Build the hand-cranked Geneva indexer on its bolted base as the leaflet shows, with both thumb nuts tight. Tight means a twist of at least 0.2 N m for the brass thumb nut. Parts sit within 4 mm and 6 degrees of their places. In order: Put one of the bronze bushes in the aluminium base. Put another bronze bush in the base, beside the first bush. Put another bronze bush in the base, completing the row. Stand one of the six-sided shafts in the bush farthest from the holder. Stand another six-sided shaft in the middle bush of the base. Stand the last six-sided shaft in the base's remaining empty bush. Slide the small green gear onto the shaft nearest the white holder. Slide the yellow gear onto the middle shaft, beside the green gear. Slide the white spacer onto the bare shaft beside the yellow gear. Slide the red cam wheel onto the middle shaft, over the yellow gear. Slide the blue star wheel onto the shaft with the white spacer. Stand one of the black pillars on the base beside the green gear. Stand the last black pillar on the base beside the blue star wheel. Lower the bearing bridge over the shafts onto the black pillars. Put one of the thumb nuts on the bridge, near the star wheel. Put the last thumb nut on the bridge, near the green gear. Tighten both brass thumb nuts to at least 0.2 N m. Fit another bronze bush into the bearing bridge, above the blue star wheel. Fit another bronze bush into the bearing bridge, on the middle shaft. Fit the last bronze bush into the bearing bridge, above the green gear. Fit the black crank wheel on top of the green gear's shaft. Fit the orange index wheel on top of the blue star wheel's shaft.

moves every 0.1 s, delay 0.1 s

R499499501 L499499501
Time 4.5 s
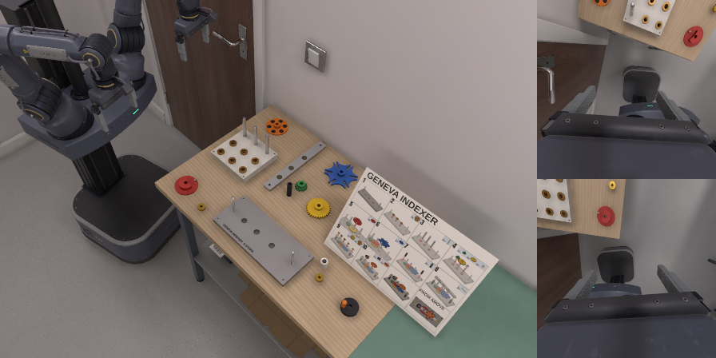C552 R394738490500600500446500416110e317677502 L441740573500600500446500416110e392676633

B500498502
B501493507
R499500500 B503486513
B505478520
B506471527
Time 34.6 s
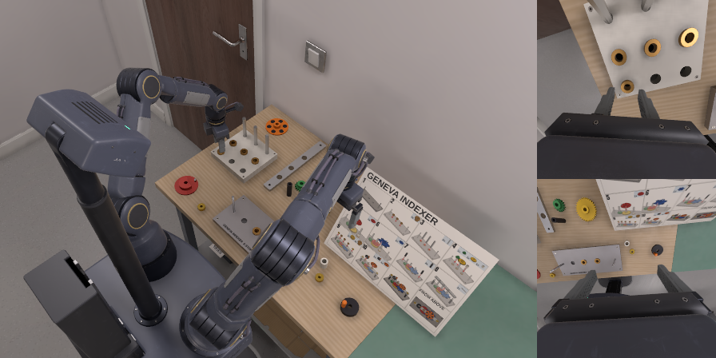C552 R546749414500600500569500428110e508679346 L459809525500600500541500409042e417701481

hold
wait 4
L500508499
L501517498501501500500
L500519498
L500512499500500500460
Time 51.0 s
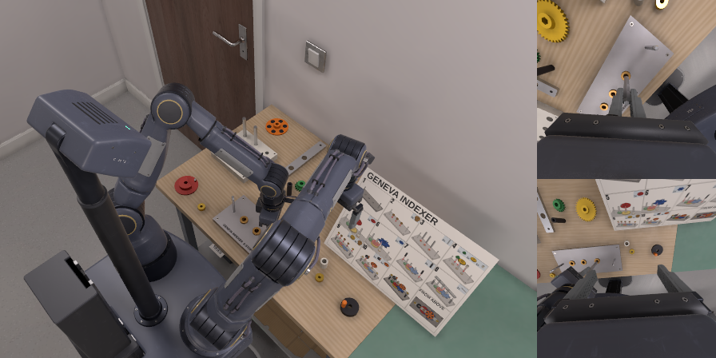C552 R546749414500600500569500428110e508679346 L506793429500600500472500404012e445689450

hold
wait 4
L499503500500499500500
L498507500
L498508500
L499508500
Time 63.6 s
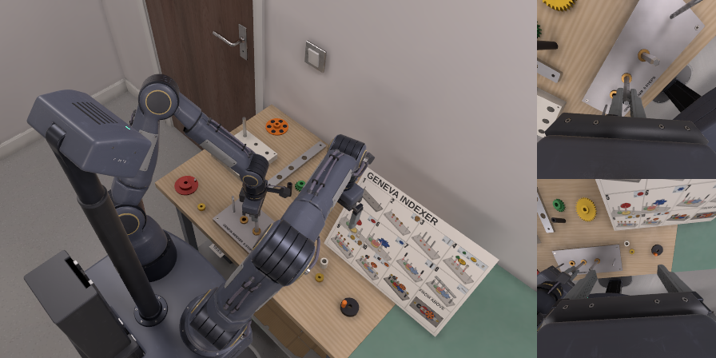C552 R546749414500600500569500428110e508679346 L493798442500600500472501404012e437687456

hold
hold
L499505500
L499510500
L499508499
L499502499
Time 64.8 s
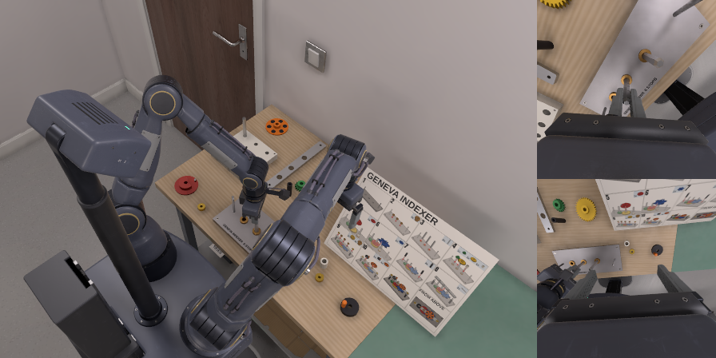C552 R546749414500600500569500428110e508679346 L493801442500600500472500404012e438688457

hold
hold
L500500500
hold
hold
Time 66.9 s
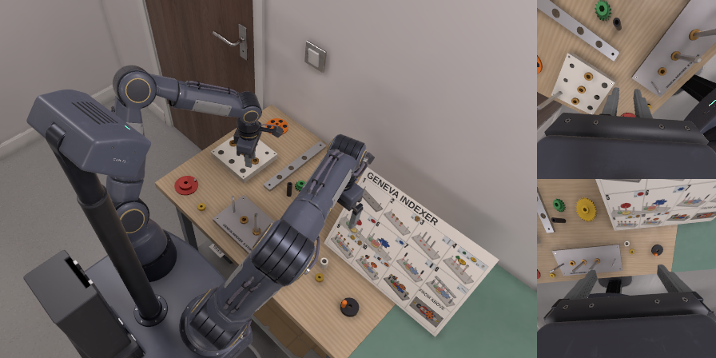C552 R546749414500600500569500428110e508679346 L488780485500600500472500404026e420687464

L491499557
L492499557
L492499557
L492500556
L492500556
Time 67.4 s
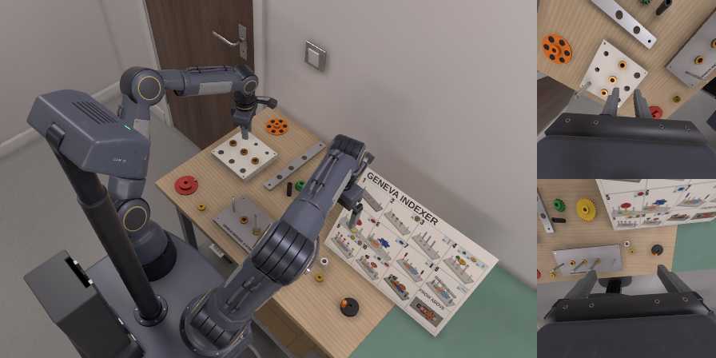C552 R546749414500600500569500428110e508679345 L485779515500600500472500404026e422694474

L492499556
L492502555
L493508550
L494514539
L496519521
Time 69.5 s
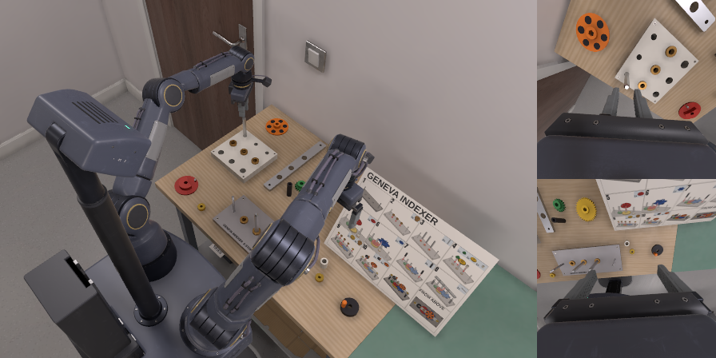C552 R546749414500600500569500428110e508679345 L481787546500600500472500404026e430715488

L500526498
L499523499
L499520498
L499515499500500500474
L499508499
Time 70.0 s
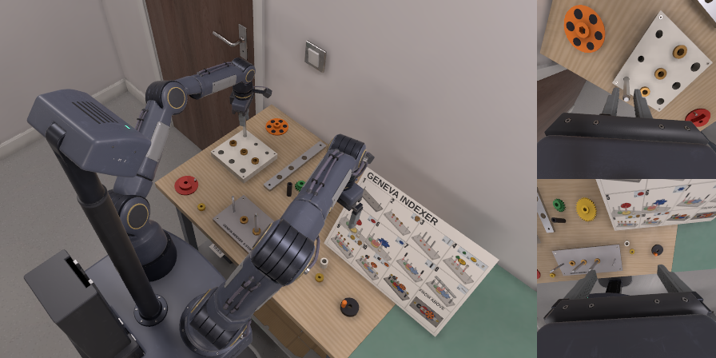C552 R546749414500600500569500428110e508679345 L481799546499600500472500404026e431719490

L499504499
hold
hold
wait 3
L500488499
L500475499
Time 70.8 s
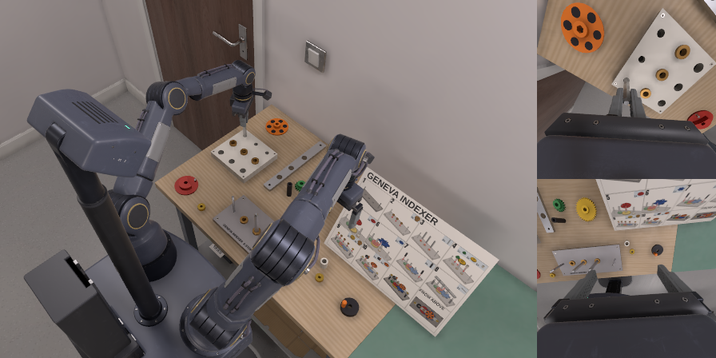C552 R546749414500600500569500428110e508679345 L481801546499600500472500404012e431720490

L500460497
L500454492
L501461477500499500500e489475488
L501475460500497500500
L500488449500497500500
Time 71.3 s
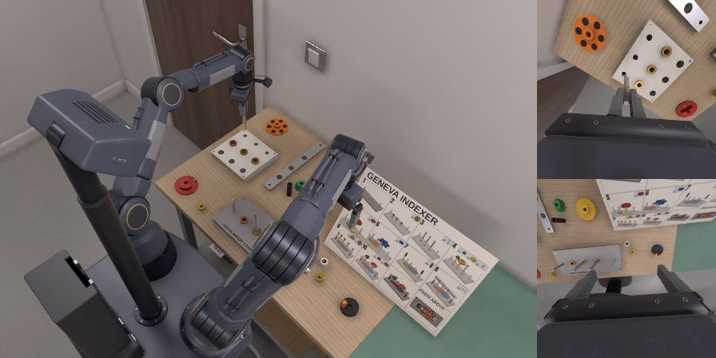C552 R546749414500600500569500428110e508679345 L482784542499600500472500404012e428711486

L501494444500497500500
L501498444499497500500
L501499445499496500500
L501499443499496500500
L501499444500497500500
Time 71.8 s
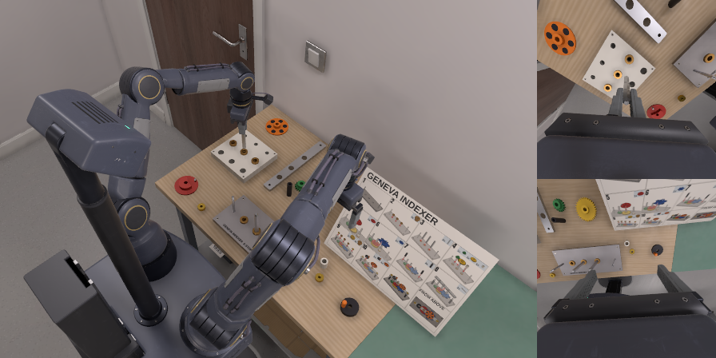C552 R546749414500600500569500428110e508679346 L482781515500600500478500402012e420695475

L501499443500497500500
L500499443499497501500
L501499443499497501500
L501499443499497500500
L501498444500496500500
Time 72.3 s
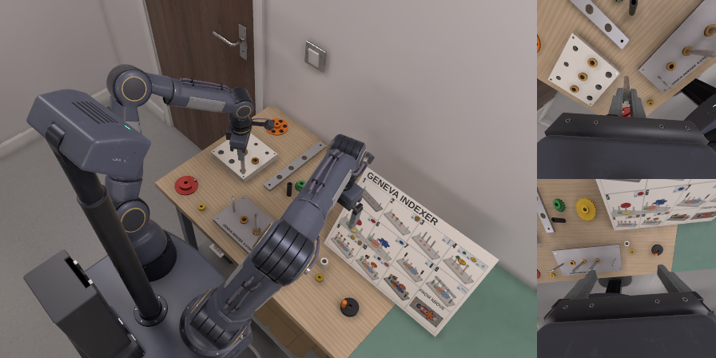C552 R546749414500600500569500428110e508679346 L482781486499600500484500401012e417686464

L501499445500496500500
L501500445500497500500
L501503448499497500500
L500515463
L500528480
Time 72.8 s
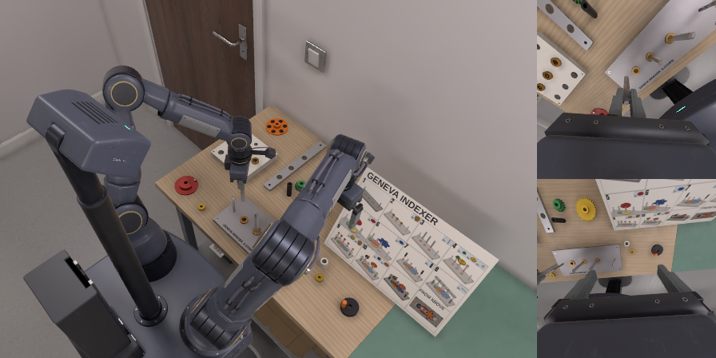C552 R546749414500600500569500428110e508679346 L483782457499600500490500400012e417681456

L499528492
L499519497
L498508499
hold
hold
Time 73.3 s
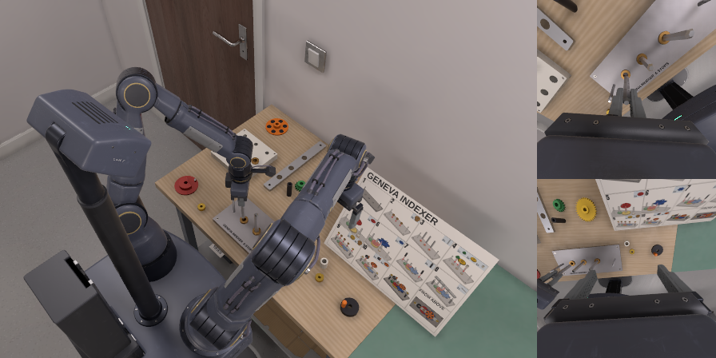C552 R546749414500600500569500428110e508679346 L483792452499600499491499400012e423683458

L500499500
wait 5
L499499500
hold
L499500501
L499500500
hold
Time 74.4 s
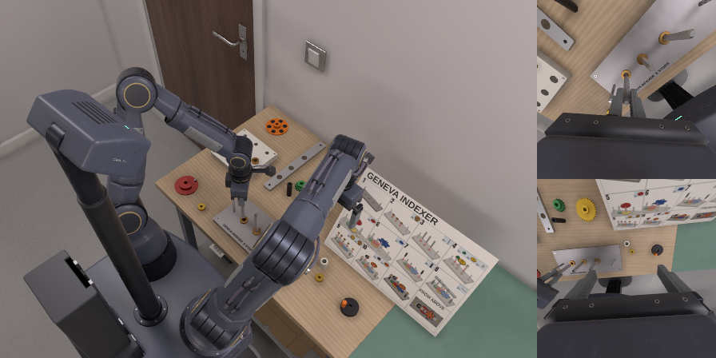C552 R546749414500600500569500428110e508679346 L483792452499600499491499400012e423683458

hold
L499503500501499499500
L500507500
L500509500
L500508500500500499500
L499508500
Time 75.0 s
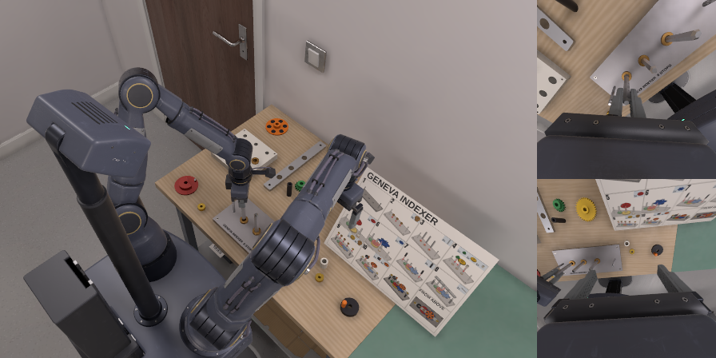C552 R546749414500600500569500428110e508679346 L483795453499600500491500400012e425684458

L498507499
L499504500
L499501500
hold
hold
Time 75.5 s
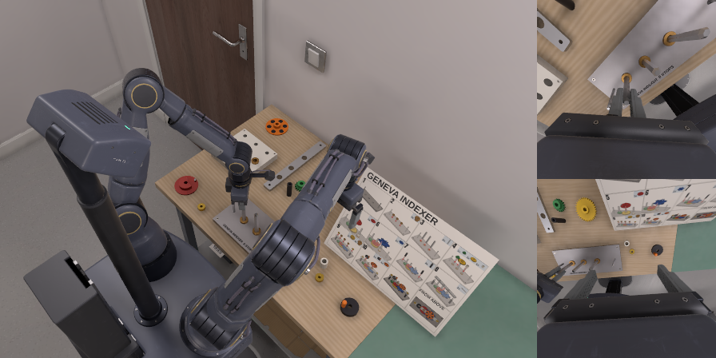C552 R546749414500600500569500428110e508679346 L483798453500600500491500400012e427685459

L499505500
L499510500
L499509500
hold
hold
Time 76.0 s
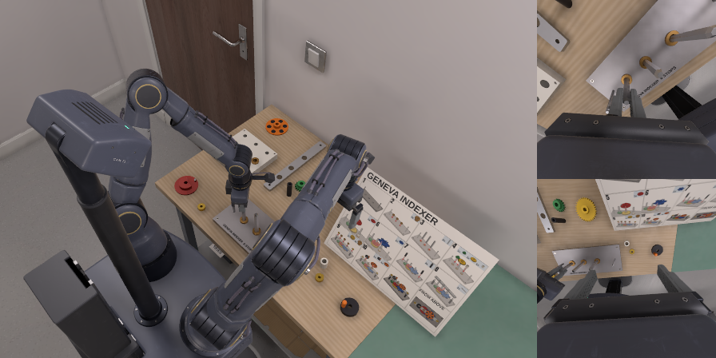C552 R546749414500600500569500428110e508679346 L483801453500600500491500400012e429686459

L499500500500500500510
L499500500500500500508
hold
hold
hold
hold
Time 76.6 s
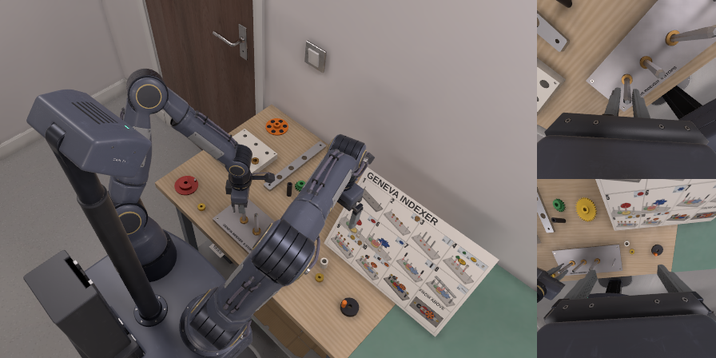C552 R546749414500600500569500428110e508679346 L483801453500600500491500400020e429686460

hold
hold
L499488499
L500475499
L502460501
L506456504500499500522
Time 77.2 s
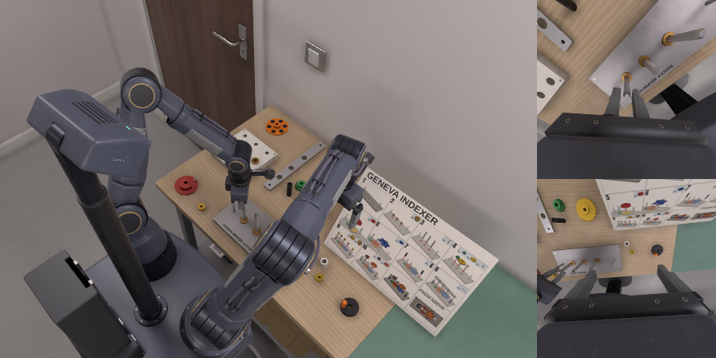C552 R546749414500600500569500428110e508679346 L483795453500600500491500400020e425684458

L518463515500496500500
L532477526500493501500
L541491533500491501500
L544498534500491500500
L543500534500492499500
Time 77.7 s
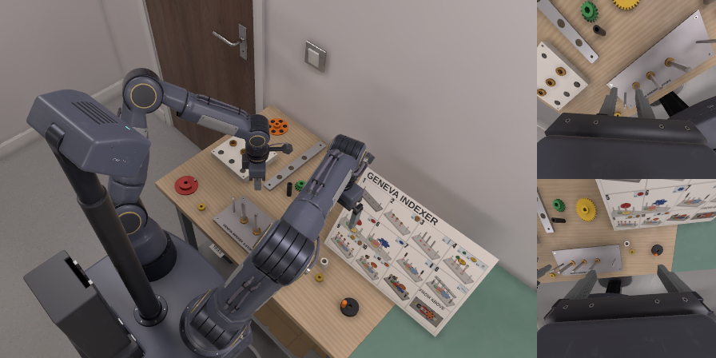C552 R546749414500600500569500428110e508679346 L497782464500600500501500400039e427685459

L544500536501491499500
L543500535501491500500
L543501533501491500500
L542507533500491499500
L538516531500491499500
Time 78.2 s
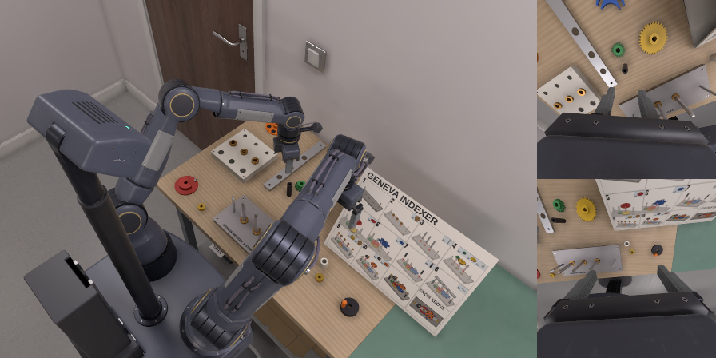C552 R546749414500600500569500428110e508679346 L520782481500600500517500402042e446697464

L528531524501494500500
L519545515
L509553507501499499500
L502551502
L499539500e505519508
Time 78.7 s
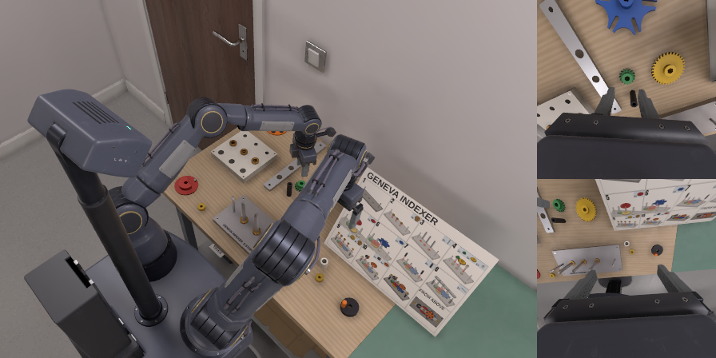C552 R546749414500600500569500428110e508679345 L532802490500600500525500403042e461716467

L498527499
L499512500
L499504500
hold
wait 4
L500509498500501500500
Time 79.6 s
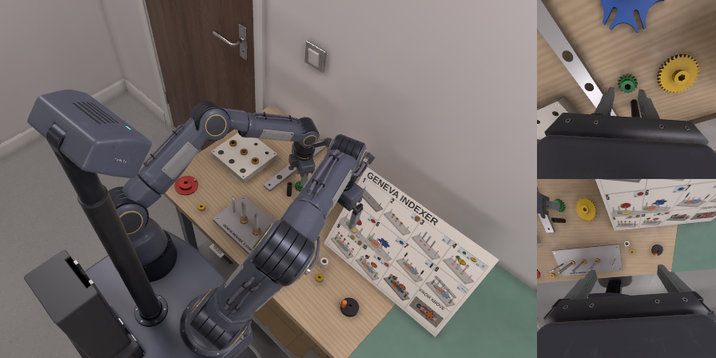C552 R546749414500600500569500428110e508679345 L532812490500600500525500403042e463721470

L500517498
L500519498
L500512499500500500460
L499507499500500500460
L499503500500500500460
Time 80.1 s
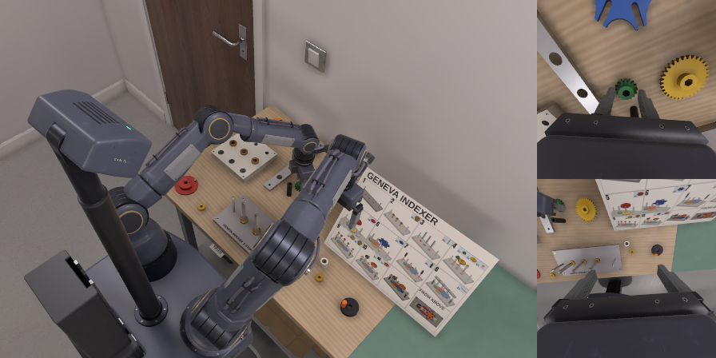C552 R546749414500600500569500428110e508679345 L532819490500600500524500403042e464725470

hold
L499499500500500500469
hold
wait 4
L499483499
L499466499
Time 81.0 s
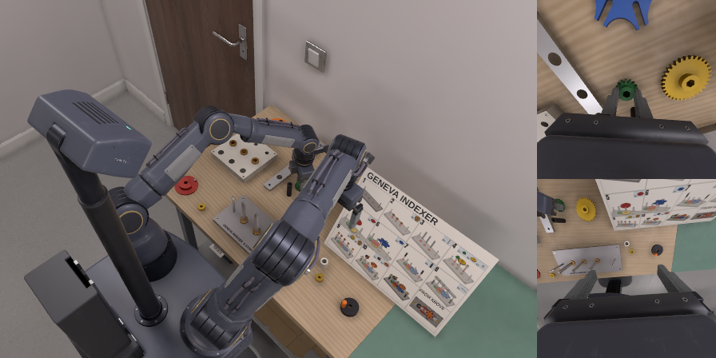C552 R546749414500600500569500428110e508679345 L532819490500600500524500403027e465725470

L500451499
L499445499
L496442498
L493444495500501500500
L488458491500507500500
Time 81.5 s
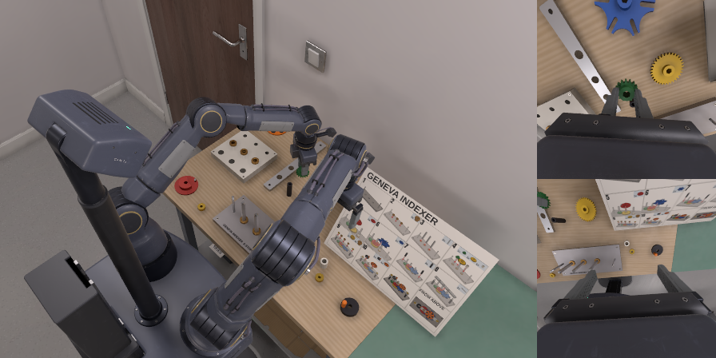C552 R546749414500600500569500428110e508679345 L532796490500600500524500403027e460714467

L485474487500513500500
L484485486500517500500
L484491486499518501500
L482495485499519501500
L480497483500520500500
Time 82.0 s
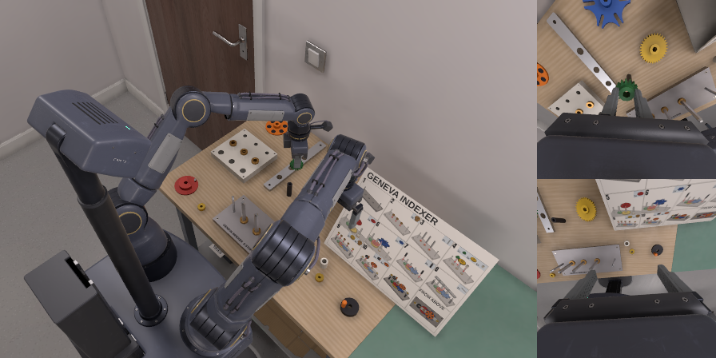C552 R546749414500600500569500428110e508679345 L525782484500600500502500400027e451703465

L479498482500520500500
L479499482500520500500
L478499482500520500500
L478499481500520500500
L478499481500520500500
